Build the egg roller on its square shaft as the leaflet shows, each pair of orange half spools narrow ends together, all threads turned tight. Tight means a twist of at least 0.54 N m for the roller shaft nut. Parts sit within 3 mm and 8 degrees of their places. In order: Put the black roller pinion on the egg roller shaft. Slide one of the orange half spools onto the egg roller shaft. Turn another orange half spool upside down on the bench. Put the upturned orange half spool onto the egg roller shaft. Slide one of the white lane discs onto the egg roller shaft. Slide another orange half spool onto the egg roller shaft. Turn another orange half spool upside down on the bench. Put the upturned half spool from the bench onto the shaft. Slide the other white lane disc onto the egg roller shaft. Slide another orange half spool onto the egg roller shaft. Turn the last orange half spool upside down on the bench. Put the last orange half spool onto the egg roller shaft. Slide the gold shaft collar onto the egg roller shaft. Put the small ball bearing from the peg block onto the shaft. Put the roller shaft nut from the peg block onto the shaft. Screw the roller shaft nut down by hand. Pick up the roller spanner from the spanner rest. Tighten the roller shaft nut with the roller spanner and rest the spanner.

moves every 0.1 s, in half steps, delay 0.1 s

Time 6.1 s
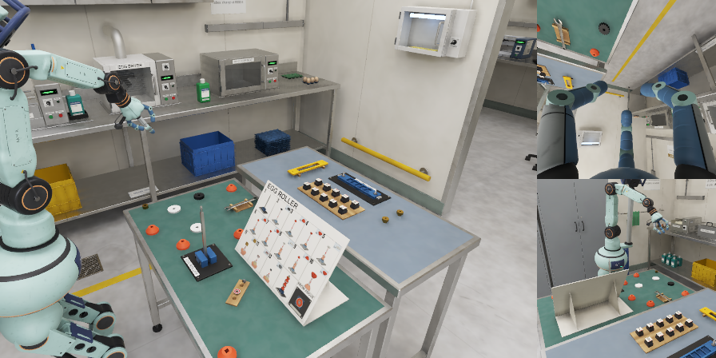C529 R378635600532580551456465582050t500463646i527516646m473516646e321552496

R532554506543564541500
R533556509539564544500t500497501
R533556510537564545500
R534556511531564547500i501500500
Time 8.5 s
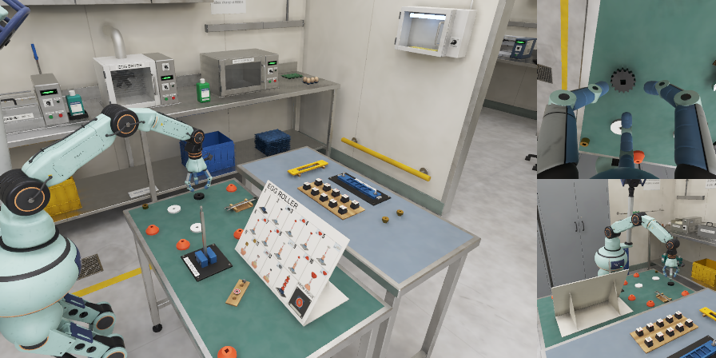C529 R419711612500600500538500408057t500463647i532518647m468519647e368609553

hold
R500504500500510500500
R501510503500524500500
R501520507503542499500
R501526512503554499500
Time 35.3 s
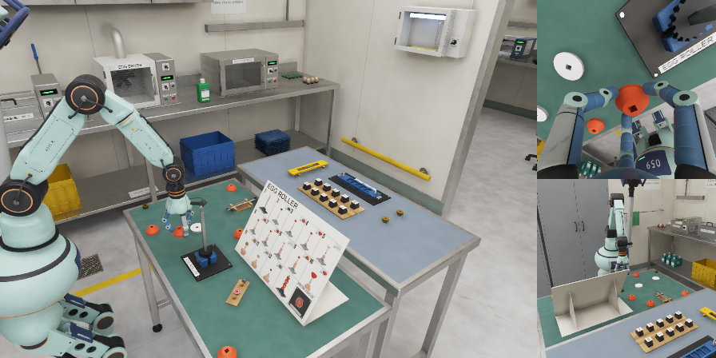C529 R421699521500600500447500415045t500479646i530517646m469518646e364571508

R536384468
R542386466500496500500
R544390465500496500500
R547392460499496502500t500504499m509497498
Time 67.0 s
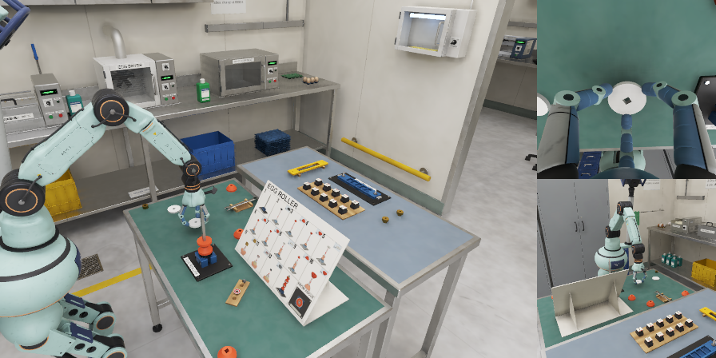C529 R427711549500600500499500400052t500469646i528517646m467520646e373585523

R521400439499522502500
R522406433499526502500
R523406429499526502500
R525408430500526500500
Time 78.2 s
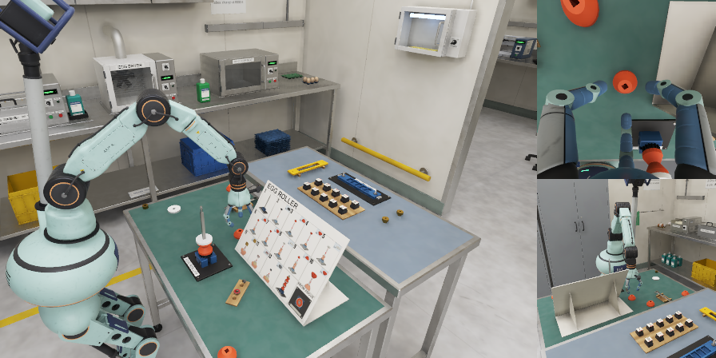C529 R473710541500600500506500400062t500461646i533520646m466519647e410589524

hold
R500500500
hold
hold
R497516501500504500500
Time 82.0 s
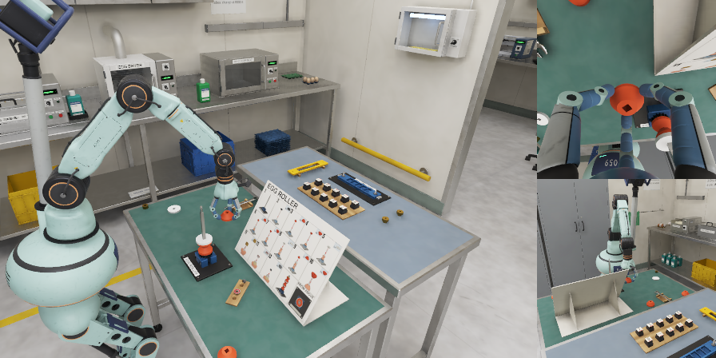C529 R458692533501600501486501401046t500472646i525515646m469518646e392569517

R440400448499528502500
R446402444499530502500
R454402437499534502500
R462408430499536502500
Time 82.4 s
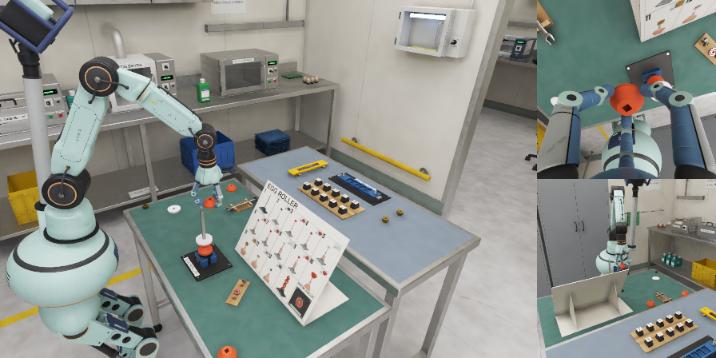C529 R446670522501600501465501406046t500472646i525515646m469518646e372558510

R464430420499530502500i492496497
R462456416499524502500
R465484433497514501500
R471502458
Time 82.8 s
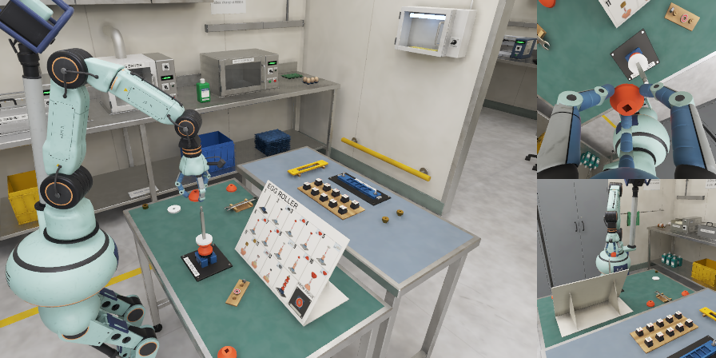C529 R438657505501600501447502416046t500472646i525515646m469518646e360554507

R484506482
R496504494499500502500
hold
hold
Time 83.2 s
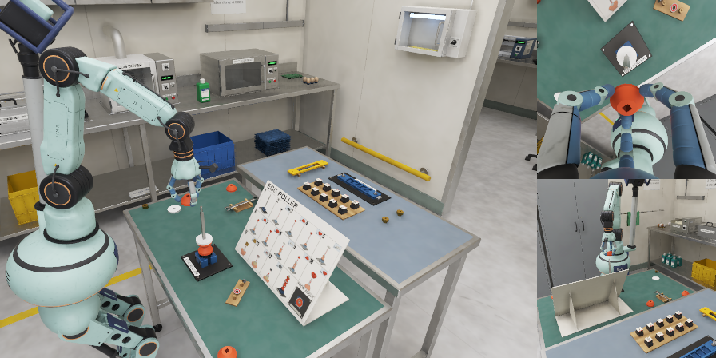C529 R435658502501600501446501416046t500472646i525515646m469518646e359554507

hold
hold
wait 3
R520502500500502500500
R540506499
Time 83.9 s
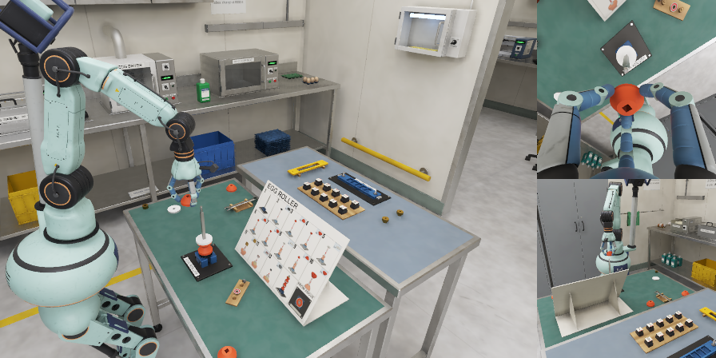C529 R437659502500600501446501416046t500472646i525515646m469518646e360554507

R547512499499502502500
R540514499
R524508500
hold
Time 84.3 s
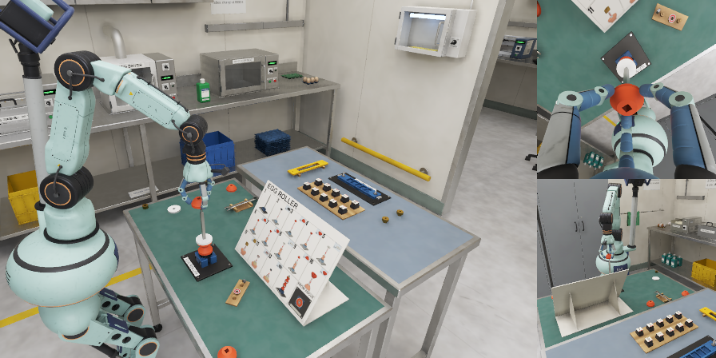C529 R445661501499600500445500417046t500472646i525515646m469518646e369556506

hold
hold
hold
R502502501499500497500
R500504500
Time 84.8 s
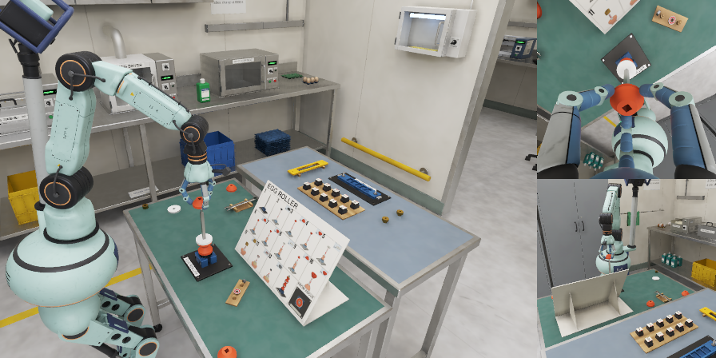C529 R445661501500600500445500417046t500472646i525515646m469518646e369556506

R500508500
R500510500
R500510500
R500510500
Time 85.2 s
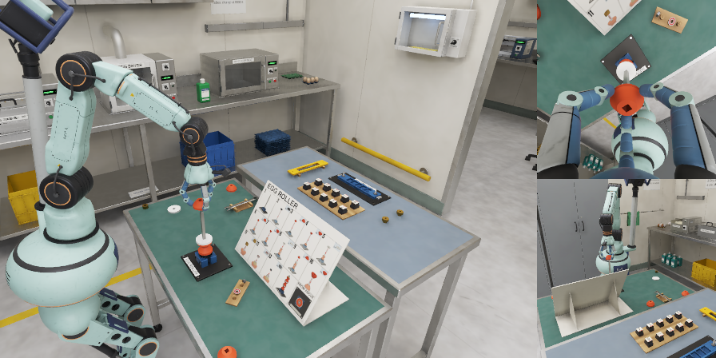C529 R445663501501600500445500417046t500472646i525515646m469518646e369556506

R500512500
R500512500
R500510500
R500510500
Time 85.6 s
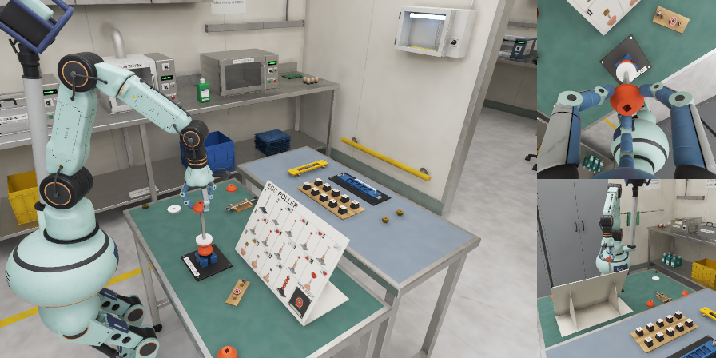C529 R445665501501600500445500417046t500472646i525515646m469518646e370557506

R500510500
R500510500
R500510500
R500510500
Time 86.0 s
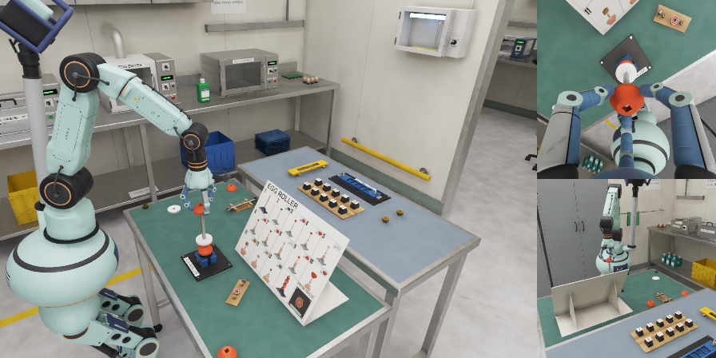C529 R445667501501600500445500417046t500472646i525515646m469518646e372557506

R500506500i491497497
hold
R500500500
hold
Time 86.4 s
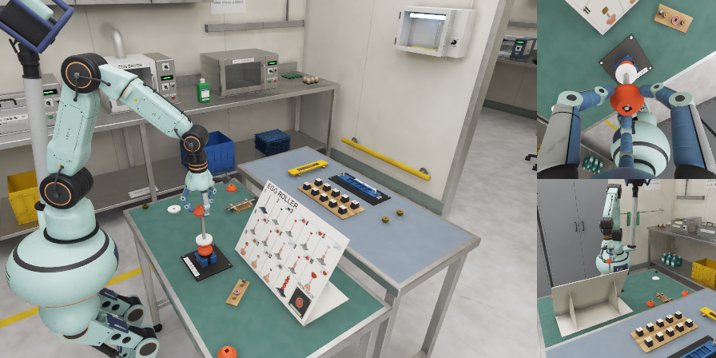C529 R445669501501600500445500417046t500472646i524516646m468518646e372557506

R500502500
R500512500
R500526500
R500540500
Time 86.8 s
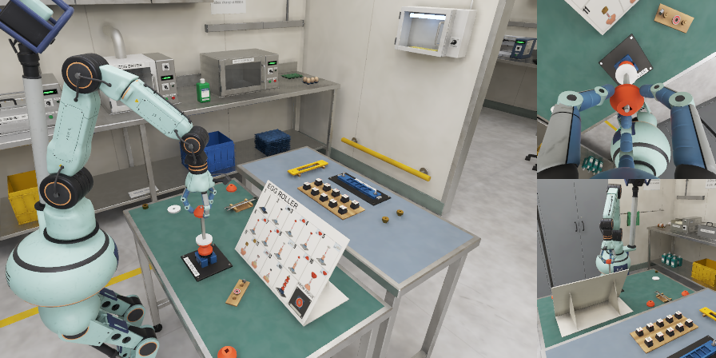C529 R445671501501600500445500417046t500472646i524516646m468518646e374558506

R500548500
R500548500t500505498i492495497m509496498
R500548500
R500542500
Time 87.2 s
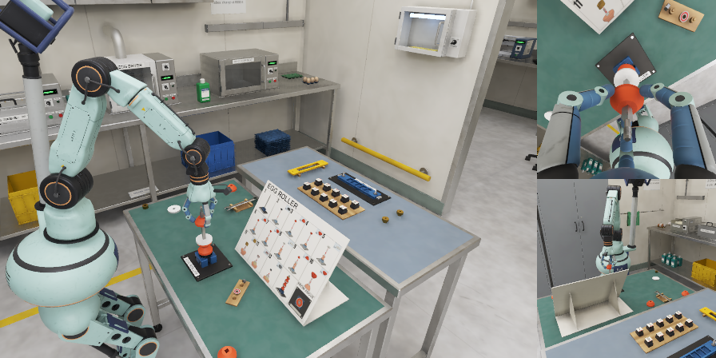C529 R445682501500600500445500417046t500472646i525515646m468518646e380561506

R500530500
R500516500
hold
R500500500
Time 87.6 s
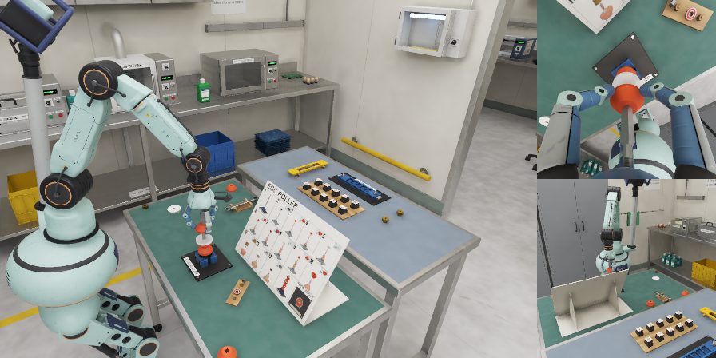C529 R445686501501600500445500417046t500472646i525515646m468518646e383562506

hold
Rt500504499i494497498m507497499
Rt500501500i498499500m502499500
Rt500499500i501501500m499500500
Rt500497500i503502500m497501500
Rt500495500i504502500m496502500
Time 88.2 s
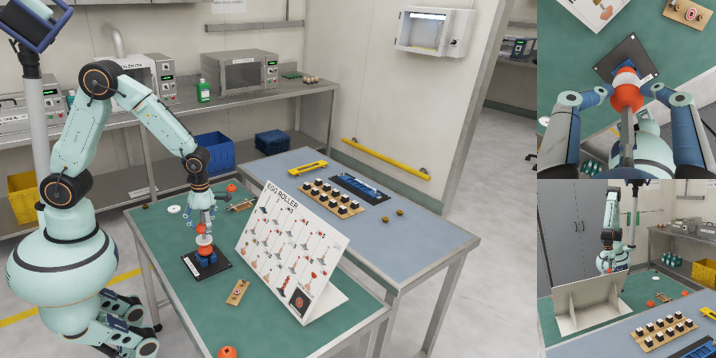C529 R445686501501600500445500417049t500471647i526516647m467519646e383562506

Rt500491500i507503500m495503500
Rm499501500
Rm502499500
hold
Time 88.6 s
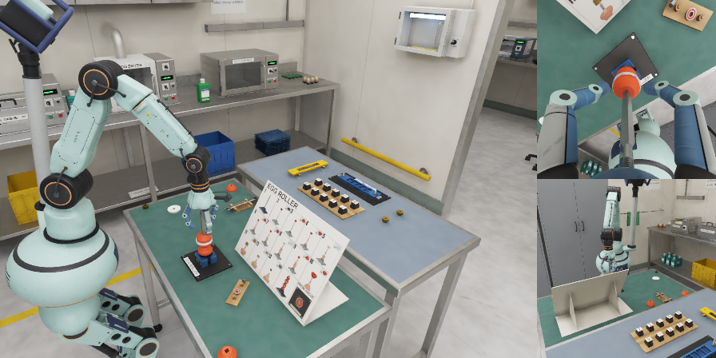C529 R445686501501600500445500417062t500462647i532519647m464521646e383562506

hold
R500496500
R500486500
R500474500
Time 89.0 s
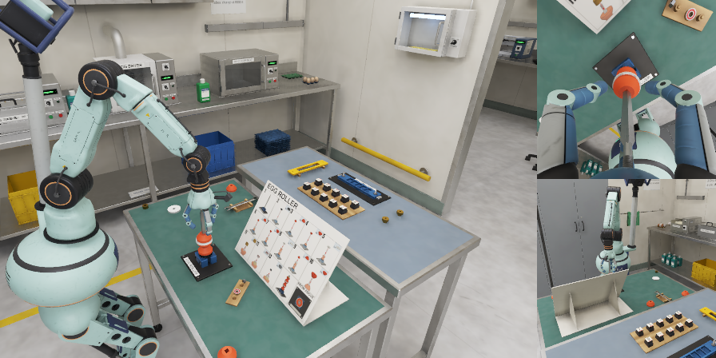C529 R445685501501600500445500417061t500461647i533519647m466519646e382562506

R498450499
R500426500
R500402500
R501396503499498497500
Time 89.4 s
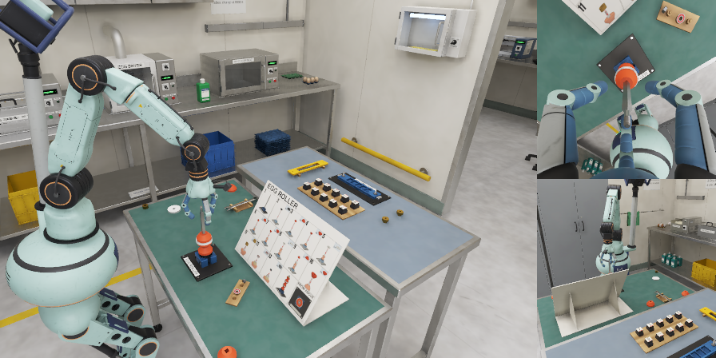C529 R445670501501600500445500417061t500461647i533519647m466519646e372558506

R509432519498484481500
R520476538494468464500
R526510549493460457500
R529528555492456456500
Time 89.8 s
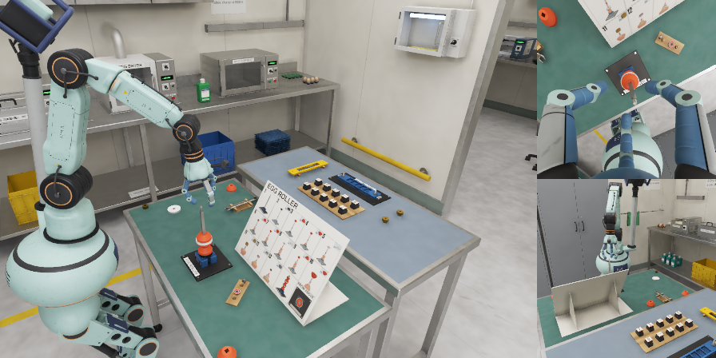C529 R449662508523597499463508407061t500461647i533519647m466519646e361554507

R536540561492454461500
R542546570491450463500
R548552577489448471500
R552556583487446481500
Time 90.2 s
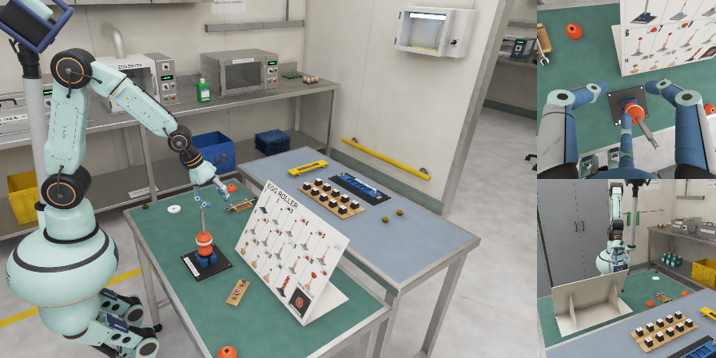C529 R459671522546588505500505400061t500461647i533519647m466519646e367556510

R556558590484446492500
R557558590481448502500
R557558590480450515500
R558560593480452524500
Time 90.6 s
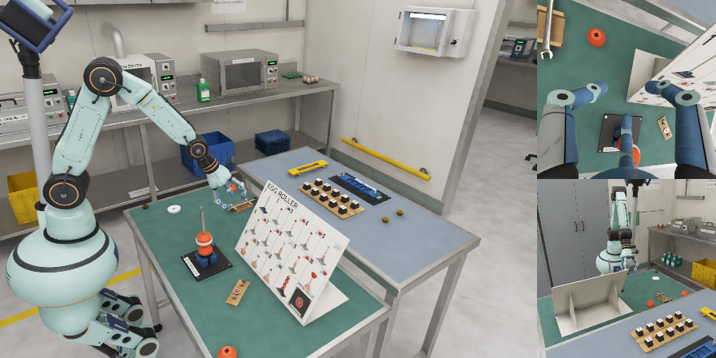C529 R471683541542590510538493408061t500461647i533519647m466519646e385565518

R559558591479454530500
R558556589479454532500
R556552583481456531500
R552552577487460529500
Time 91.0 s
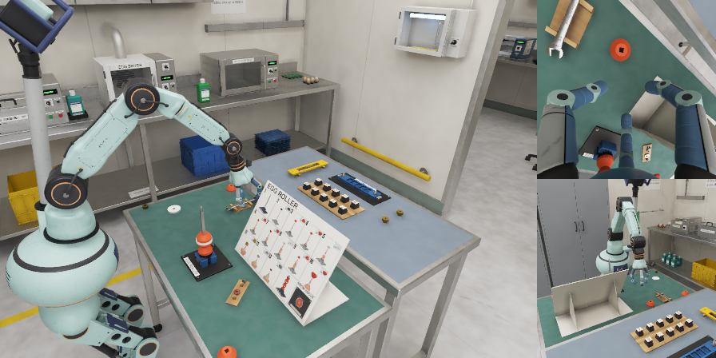C529 R482695560516599505568492427061t500461647i533519647m466519646e405585529

R544562567488466525500
R535568549491474520500
R521556530498484510500
R510542511501494503500
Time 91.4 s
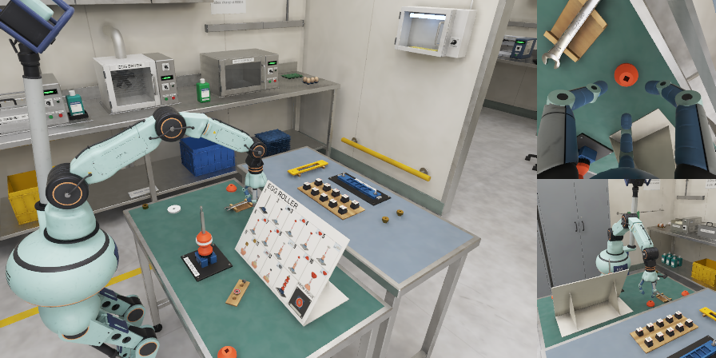C529 R489709571500600500582500443061t500461647i533519647m466519646e417610538

R504520502
hold
R500500500500500500500
hold
hold
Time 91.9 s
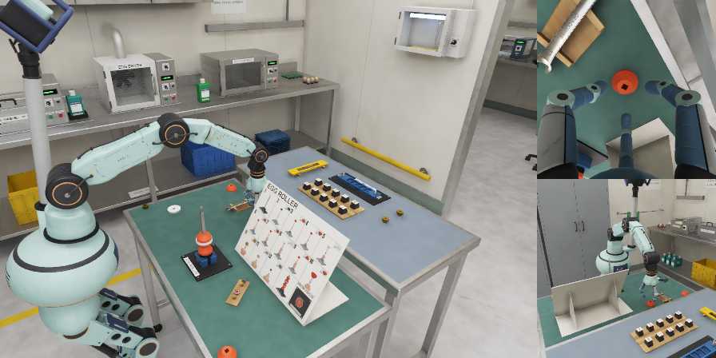C529 R490712572500600500583500444061t500461647i533519647m466519646e418612538

hold
R497516501
R497534503501498498500
R496544505
R497544503
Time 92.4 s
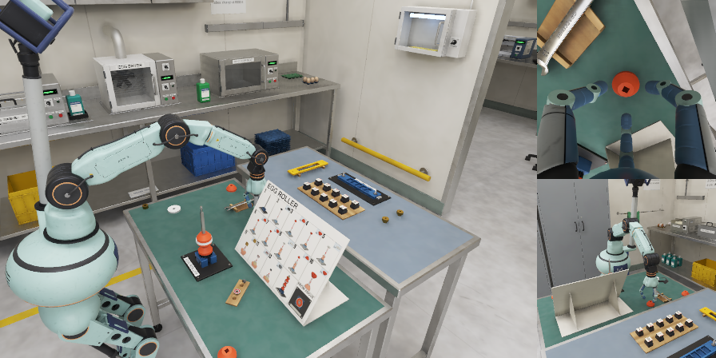C529 R489716572500600500583500444061t500461647i533519647m466519646e419614539

R499542502
R500534500
R500520500
hold
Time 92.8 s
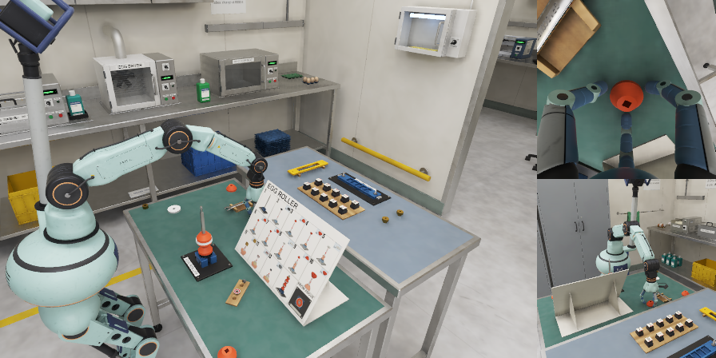C529 R489724572500600500583500444061t500461646i533519647m466519646e420619539

Rt500505500i496497500m504498501
hold
Ri496497500
R500506500500500500500t500505500i496498500m504498500
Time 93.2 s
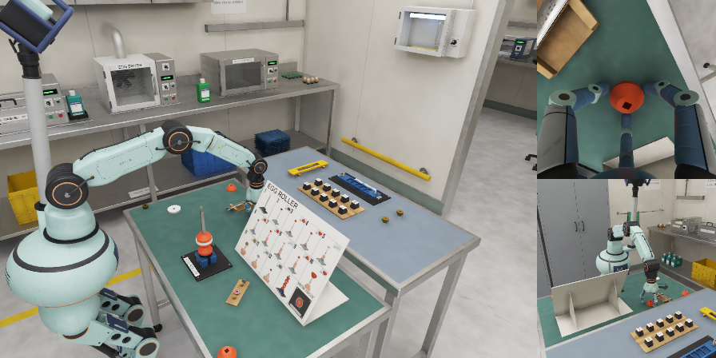C529 R489724572500600500583500444055t500465646i530517647m467519647e420619539

Rt500505500i495498500m505498500
R501506503i495498500
Rt500499500i501500500m504497500
Rt500501500i499498500m501499500
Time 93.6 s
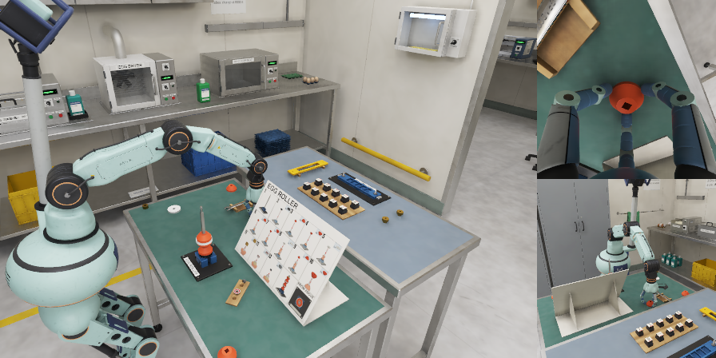C529 R489724572500600500583500444049t500468647i527516647m470517647e420619540

Rt500504499i495496498m505497499
Rt500508498i490494497m509496498
hold
Rm508496498
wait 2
R500496500
R500484500
R500460500502500496500
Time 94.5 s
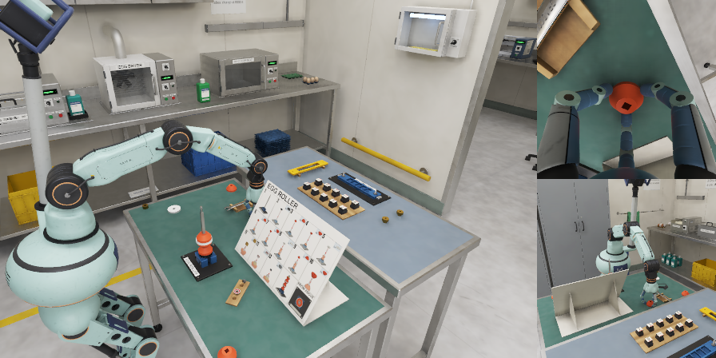C529 R489724572500600500583500444047t500469646i526516647m471517646e420618539

R499444497504500491500
R497448497510500478500
R496466494515502467500
R494482493518502460500
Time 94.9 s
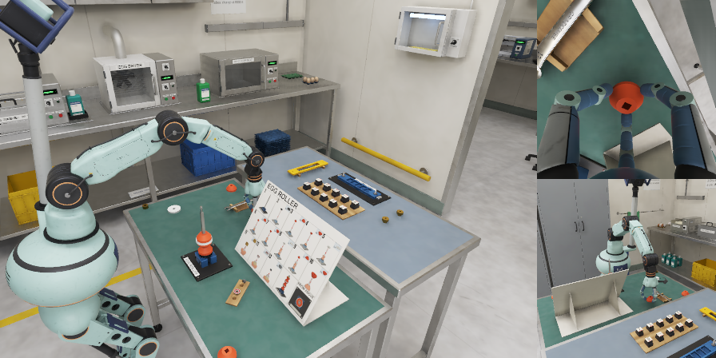C529 R489714572512599505582493444047t500469646i526516647m471517646e414602537

R493496492519500458500
R493502492519500458500
R495504491519502458500
R496504494519502458500
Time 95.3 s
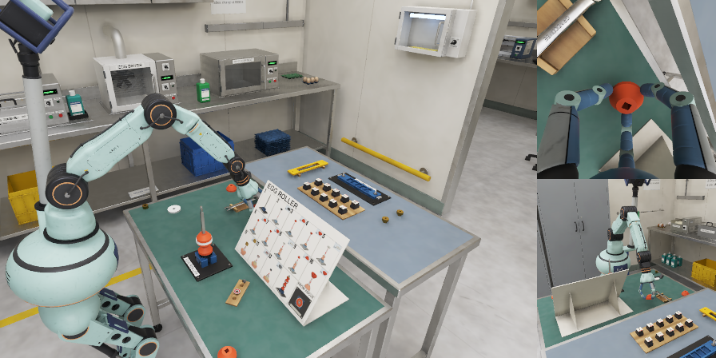C529 R488713570541589519577477441047t500469646i526516647m471517646e408592534

R496502494520500456500
R494504493520500456500
R495506491520500456500
R497506492520500456500
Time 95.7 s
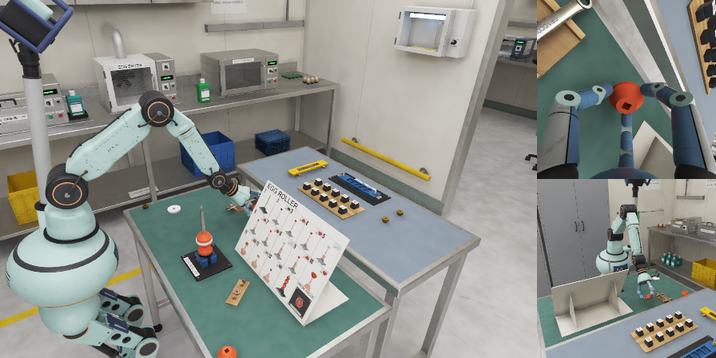C529 R488713569566568530567463436047t500469646i526516647m471517646e409593534

R498506495520500456500
R498506495522500453500
R499508493521500455500
R499518493519500465500i492494497m507495498
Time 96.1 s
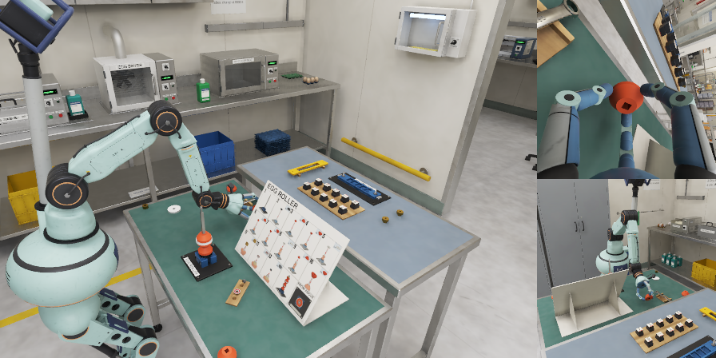C529 R488713568584539538553453430047t500469646i526516647m471517646e416606537

R500526496514500474500
R499530497508500484500
R500528500
R500518500502500496500
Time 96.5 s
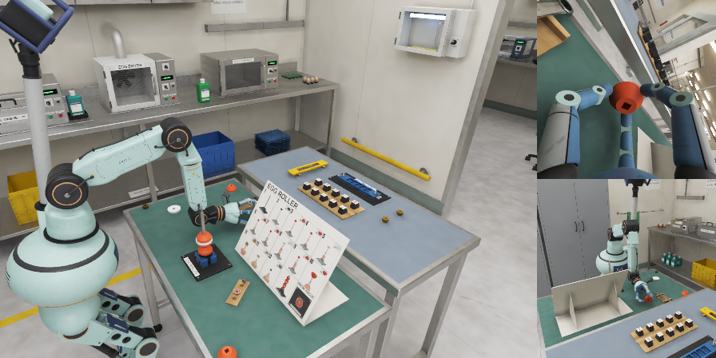C529 R488718567589521541546451426047t500469646i526516647m471516646e420619538

hold
hold
hold
Rt500505498i495495498m506497498
R500500500497500501500t500502500i498498500m502499500
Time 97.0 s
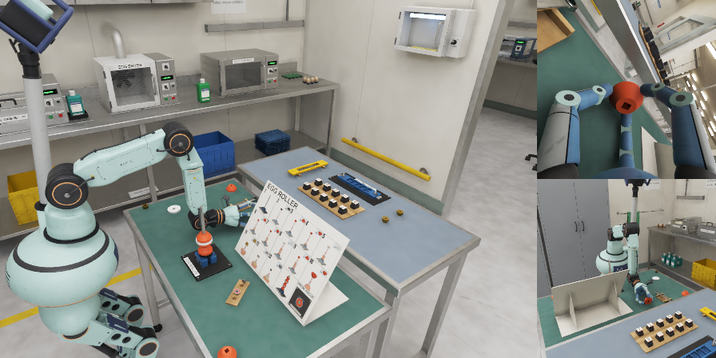C529 R488719567589520541545451425047t500469646i526516647m471516646e421620539

Rt500499500i501501500m499501500
R500498500t500497500i503502500m497502500
R502496501t500495500i504503500m495502500
R502496501t500489500i510506500m491505500
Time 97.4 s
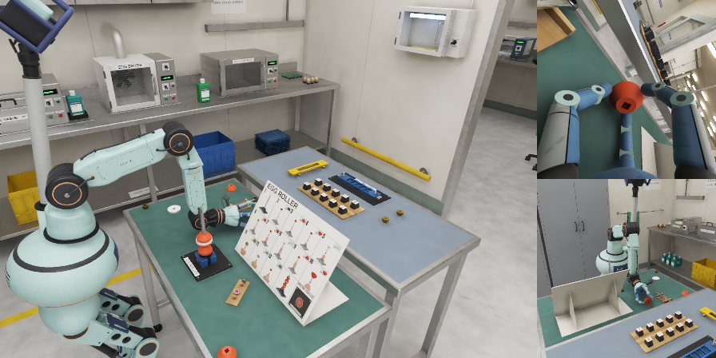C529 R488719567589521540545450426052t500466647i528517647m469518646e421619539

R500496500t500491500i509504500m494504500
R498494499t500495500m497502500
R500480500m500501500
R500466500500500504500t500504500i497498500m504498500
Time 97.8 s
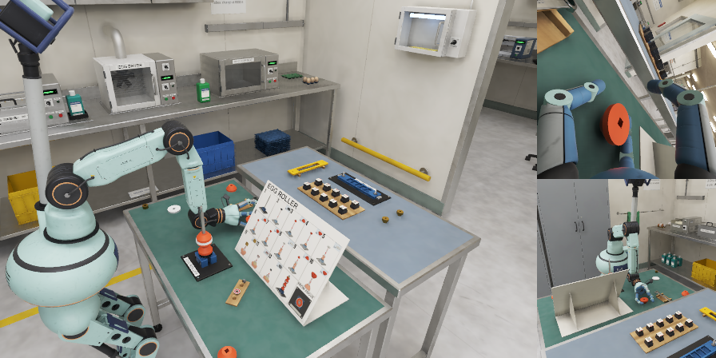C529 R488718567589521540545450426069t500457647i537521647m463521647e420617538

R496458498502504521500t500504499i494497499m505498499
R491456496504508539500t500503500i497498500m503498500
R487468494505510551500t500503499i496498499m504498499
R485484493504514559500t500501500i501500500m500500501
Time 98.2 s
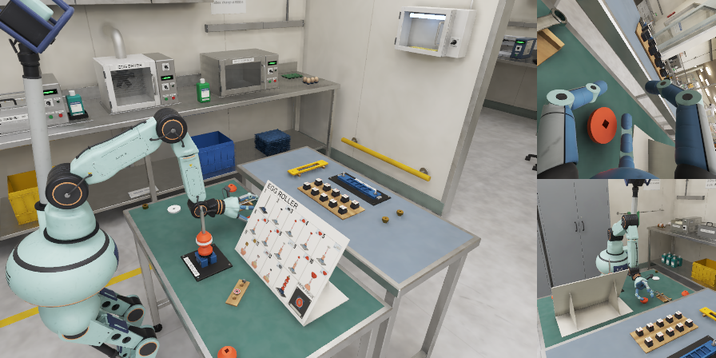C529 R486710566585537538551462423061t500461646i533519646m466519646e413599535

R487494494502518558500
R487492494500520557500t500499501
R487494494498522556500
R489496495497522554500
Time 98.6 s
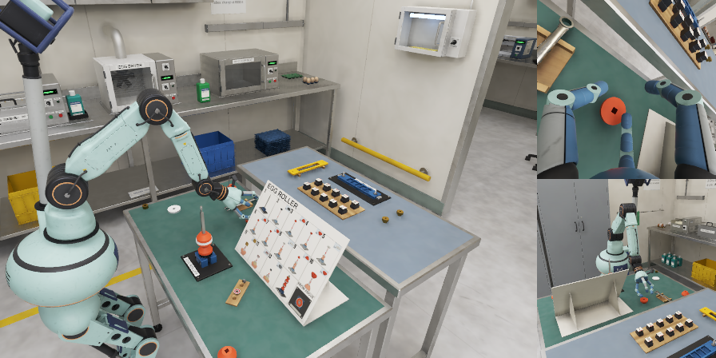C529 R483709565567569528551485415061t500461647i534519646m466520647e405586532

R491498496498518543500
R494498499499512530500
R497500497497512525500
R495500496496512522500
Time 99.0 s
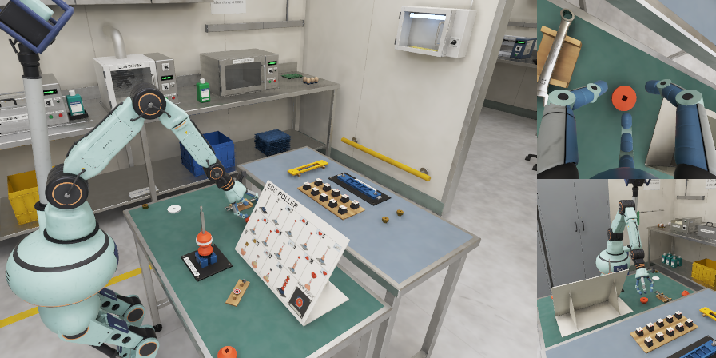C529 R480709564547586520543498410061t500461647i534519646m466520647e403584531

R495500497495514524500
R493498497492520536500
R491498496490526546500
R491498496488530550500
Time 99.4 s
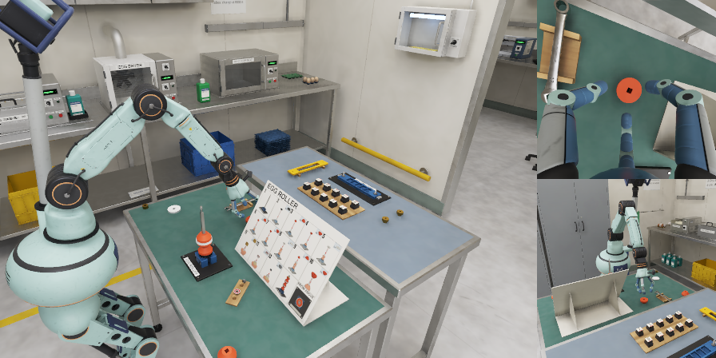C529 R478709563528595511530502405061t500461647i534519646m466520647e405587532

R491500496489528543500
R493500497490520531500
R495500497493512519500
R496500498496504509500
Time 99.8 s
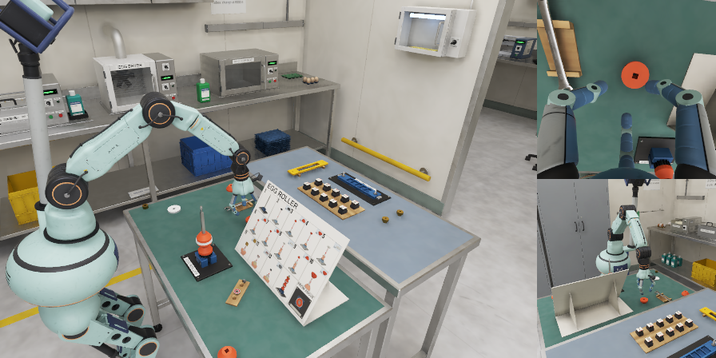C529 R476708562502600501512500401061t500461647i534519646m466520647e410594533

hold
hold
R504506500500486500500
R511512501500470500500
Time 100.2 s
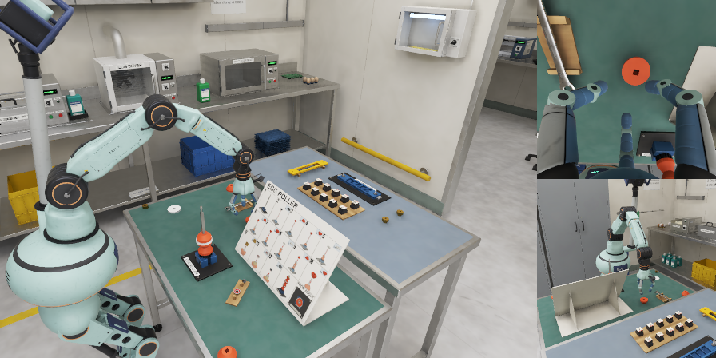C529 R476708561500600499513499401061t500461647i534519646m466520647e411595533

R518522499500448500500
R522530499500430500500
R524532500500426500500
R522534499501434498500
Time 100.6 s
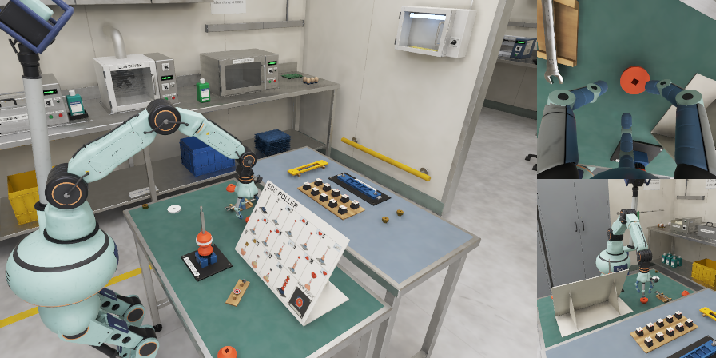C529 R480714561500600500552500415061t500461647i534519646m466520647e415601534

R516534499501458498500
R507534499500480500500t500506500i496498501m505497500
R502522501
Rt500506500i495498500m505497500
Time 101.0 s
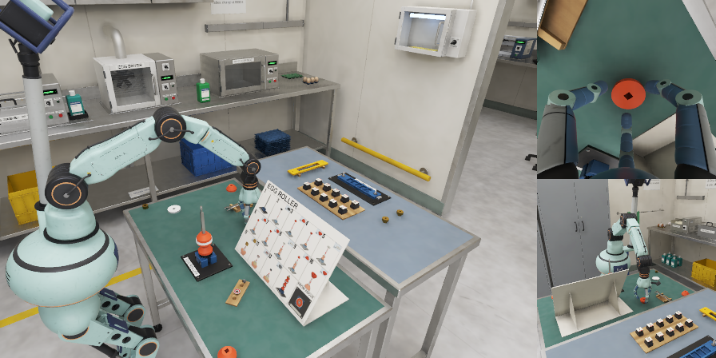C529 R482721561500600500573500432057t500464647i532518647m469518647e417607535

Rt500506500i494497500m505497500
Rt500506500i494497500m505497500
Rt500502499i498499499m502499499
Rt500504498i494496497m507496497
